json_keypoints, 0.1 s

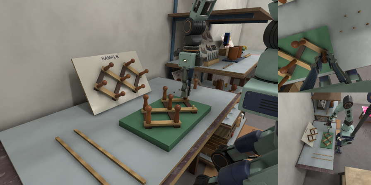R 330 44 808, 1 0 -100, 1 -100 0, 19. Base. Camera 25 705 1073, 63 -69 -36, -74 -67 0
{"arm": {"points": [329.0, 43.5, 928.3, 330.0, 62.9, 808.3, 330.4, 24.3, 808.3]}, "base": [0.0, 0.0, 0.000]}

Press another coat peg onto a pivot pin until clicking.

{"arm": {"points": [329.3, 44.2, 928.3, 330.1, 53.6, 808.2, 330.3, 33.6, 808.3]}, "base": [0.1, 0.0, 0.000]}
